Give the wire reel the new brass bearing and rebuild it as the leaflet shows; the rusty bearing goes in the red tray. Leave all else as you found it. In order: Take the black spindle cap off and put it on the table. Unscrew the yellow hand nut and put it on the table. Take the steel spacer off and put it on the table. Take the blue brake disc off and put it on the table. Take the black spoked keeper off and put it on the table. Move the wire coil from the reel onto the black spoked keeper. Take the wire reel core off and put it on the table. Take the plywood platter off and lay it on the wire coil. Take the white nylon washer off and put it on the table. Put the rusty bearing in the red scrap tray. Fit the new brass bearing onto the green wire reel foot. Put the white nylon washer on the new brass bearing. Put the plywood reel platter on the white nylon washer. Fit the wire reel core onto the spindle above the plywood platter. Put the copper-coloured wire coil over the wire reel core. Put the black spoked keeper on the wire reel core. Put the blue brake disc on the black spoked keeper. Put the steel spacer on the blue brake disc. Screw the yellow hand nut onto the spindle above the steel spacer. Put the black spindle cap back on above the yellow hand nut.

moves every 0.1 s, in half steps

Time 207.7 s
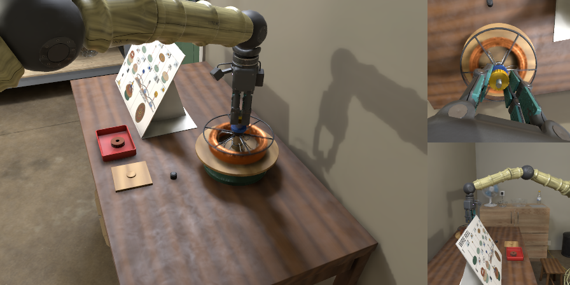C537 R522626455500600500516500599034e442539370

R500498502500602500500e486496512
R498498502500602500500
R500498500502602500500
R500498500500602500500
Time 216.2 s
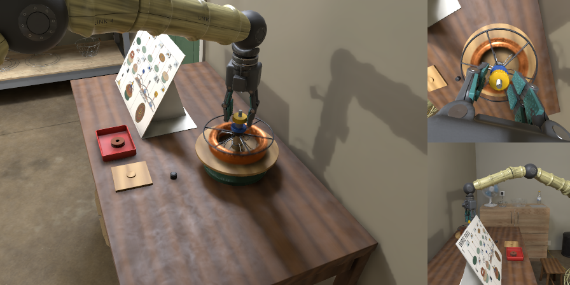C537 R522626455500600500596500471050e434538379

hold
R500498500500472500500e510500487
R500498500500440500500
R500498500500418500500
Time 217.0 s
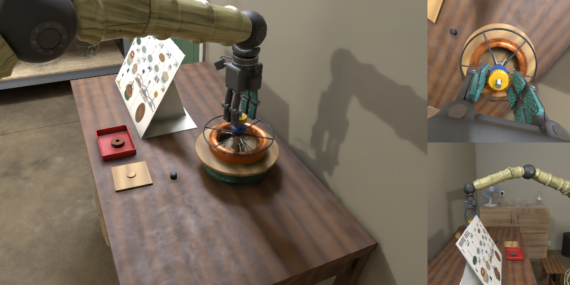C537 R522626455500600500571500571050e439538374

R500500500500398500500e518508476
R498500502500398500500
R500498500500398500500
R500498500500398500500
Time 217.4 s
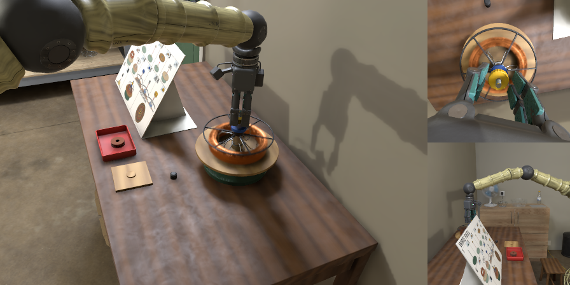C537 R522626456500600500500500600050e443540370

R498500500500398500500
R498500500500398500500e517510480
R500500500500398500500
R500500500500398498500
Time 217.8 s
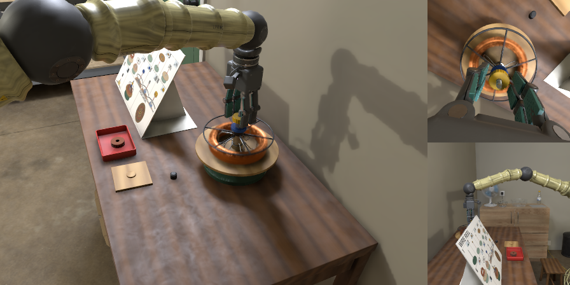C537 R523626455500600500429500570050e446542366

R498498502500398498500
R498498500500398500500
R500500498500398500500
R500502500500398500500e514516484
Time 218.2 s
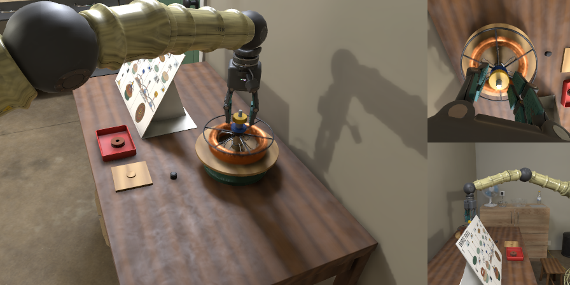C537 R522626455500600500400500499050e449544363

R498500502500398500500
R498498500500398500500
R498498500500398498500
R500500500500398498500
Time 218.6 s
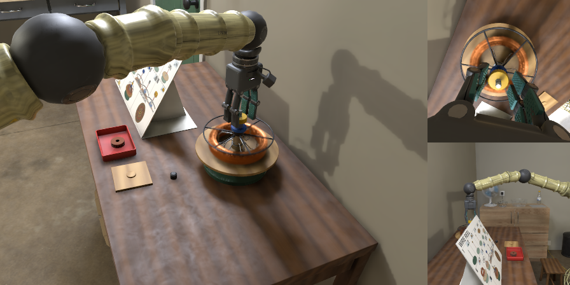C537 R522626455500600500430500428050e451546361

R500500500500396500500e512516490
R500500500498396500500
R500500500498400500500
R498498502500414500500
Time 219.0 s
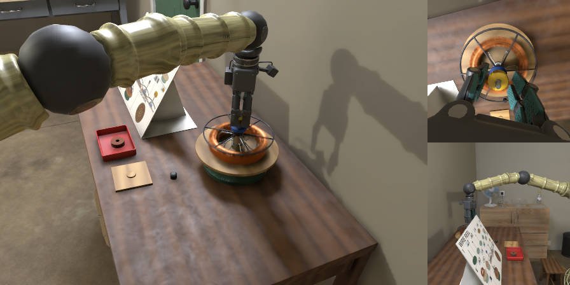C537 R523626456500600500500500400050e453550359

R498498500500432500500e507510491
R498500500500462500500
R500502500500488500500
hold
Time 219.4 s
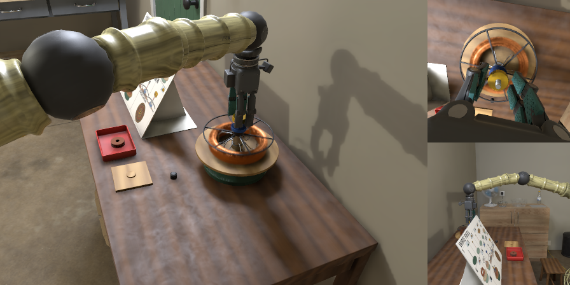C537 R523626456500600500525500403050e454551358

R498498500500500500476
hold
R500498500
hold
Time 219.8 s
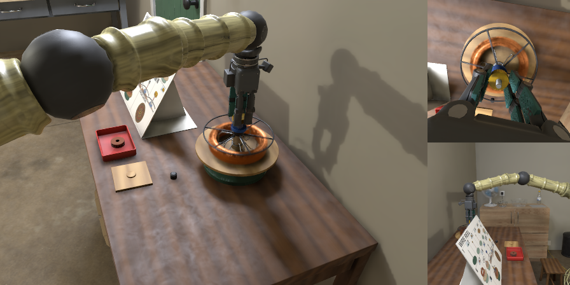C537 R522626456500600500525500403036e454551358

hold
hold
R500498500500530500500
R500500500500560500500
R500500500500582500500
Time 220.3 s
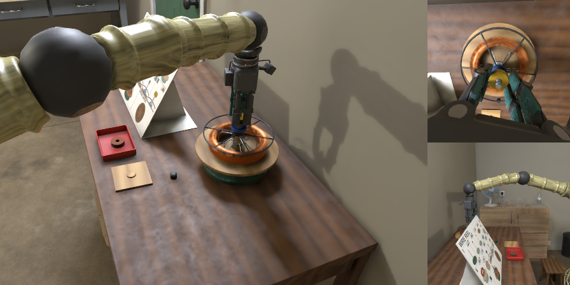C537 R522626456500600500503500400035e454550359

R500500500500596500500e493490505
R500498500500602500500
R500498500500602500500
R500498500500602500500
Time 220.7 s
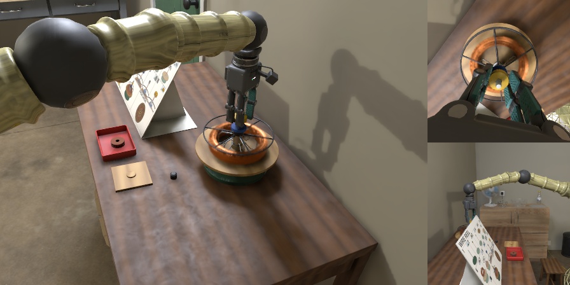C537 R522626456500600500433500426035e452547361

R500498500500602500500e493490507
R500498500500602500500
R500498500500602500500
R500498500500602500500
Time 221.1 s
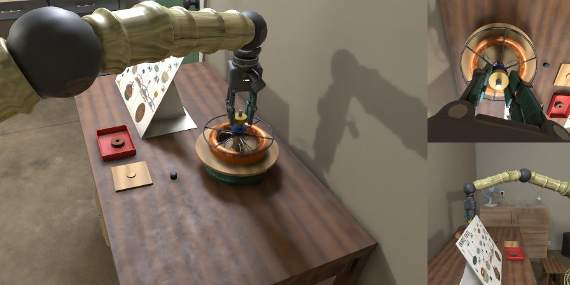C537 R522626455500600500400500495035e450545363

R500498500500602500500
R500498500500602500500e490492513
R500498500500602500500
R500498500500602500500
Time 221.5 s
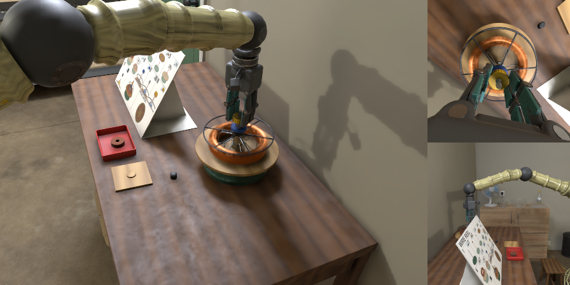C537 R522626455500600500426500567035e447542365

R500498500502602500500
R500498500502604500500
R500498500502602500500
R500498500500602500500e488494512
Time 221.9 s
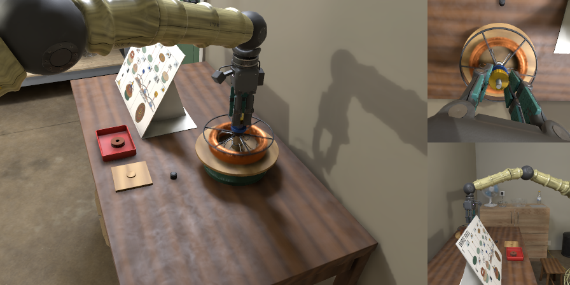C537 R522626455500600500495500600035e443540369

R500498502500602500500
R500498500502602500500
R500498502500602500500
R500498502500602500500
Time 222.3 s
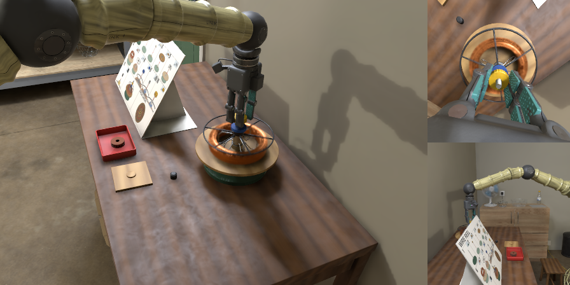C537 R522626455499600500568501574035e440539373

R498498502500602500500
R498498502500602500500
R498498502500600500500e486496514
R498498502500586500500
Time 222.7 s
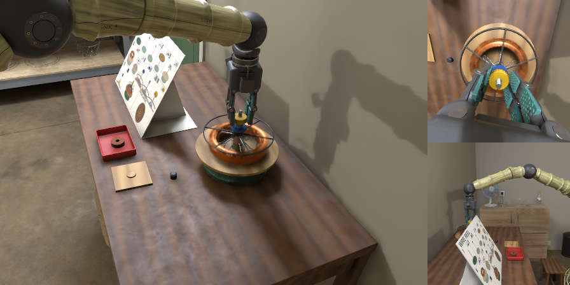C537 R522626455500600500600500504035e437538377

R500498502500568500515
R500498502500540500500
hold
hold
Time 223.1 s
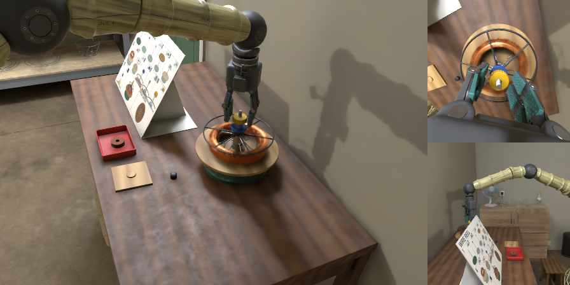C537 R522626456500600500596500472051e435538379

hold
hold
R498498500
hold
hold
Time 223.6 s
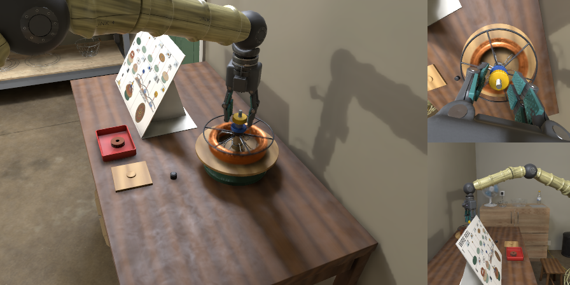C537 R522626455500600500596500472050e435538379

R498500500500472500500
R498500500500442500500
R500498500500418500500
R500498500500404500500
